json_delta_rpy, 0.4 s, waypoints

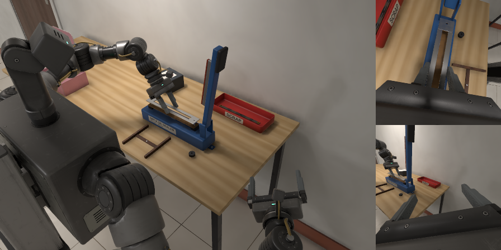R 400 -451 1029, 84 54 -7, 53 -78 32, 110. L 581 139 891, 0 -56 -83, -100 -2 1, 41. Base. Camera -133 -679 1683, 54 55 -64, 67 -74 -6

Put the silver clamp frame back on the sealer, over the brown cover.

{"right": {"position": {"x": -0.8, "y": 0.4, "z": 0.5}, "rotation": {"roll": 0.0, "pitch": -0.1, "yaw": 0.0}}, "left": {"position": {"x": 0.7, "y": 0.8, "z": -6.6}, "rotation": {"roll": 0.1, "pitch": -0.3, "yaw": 0.2}, "grip": 0.26}}
